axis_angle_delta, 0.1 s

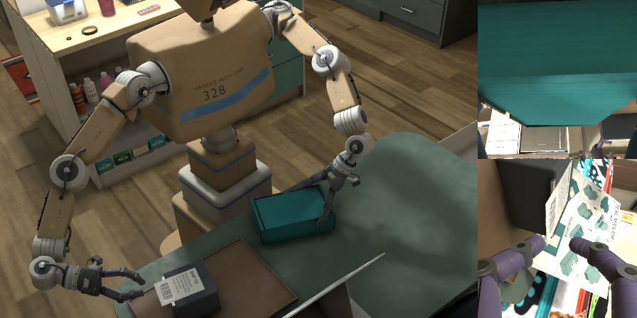R 379 -570 108, 68 69 -25, 8 27 96, 22, tips 0 -20 146, 0 19 147. L 453 -18 54, -28 -53 -80, 88 -47 0, 126, tips 0 78 144, 0 -74 145. Base. Camera 1242 -856 1196, -62 46 -64, 66 75 -9

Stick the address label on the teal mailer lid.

right position: 0.8 0.8 -0.6; thumb: 0.0 0.1 0.0; index: 0.0 0.0 0.0
left position: -0.3 0.2 -0.3; rotation: 0.04 0.03 1.00 2.0; gripper: 12.1; thumb: 0.0 -1.6 0.6; index: 0.0 2.3 0.7
